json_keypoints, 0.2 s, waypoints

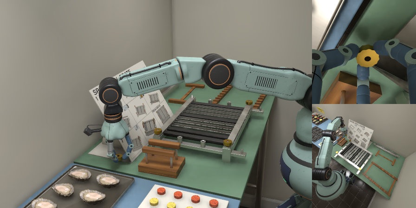R 646 173 44, 0 -6 -100, -20 -98 6, 23, tips 0 -16 146, 20 11 146, -19 9 147. Base. Camera 328 1188 664, 16 -91 -38, -99 -15 -4
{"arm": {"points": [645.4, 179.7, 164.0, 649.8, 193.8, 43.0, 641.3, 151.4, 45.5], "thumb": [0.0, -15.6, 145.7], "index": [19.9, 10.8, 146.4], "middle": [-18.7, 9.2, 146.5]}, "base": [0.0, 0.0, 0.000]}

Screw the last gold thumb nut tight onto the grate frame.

{"arm": {"points": [635.8, 187.0, 200.0, 638.7, 194.0, 79.4, 633.3, 165.8, 81.0], "thumb": [0.0, -9.6, 142.9], "index": [7.5, 5.2, 140.6], "middle": [-5.7, 5.2, 140.5]}, "base": [-0.1, -0.1, 0.000]}
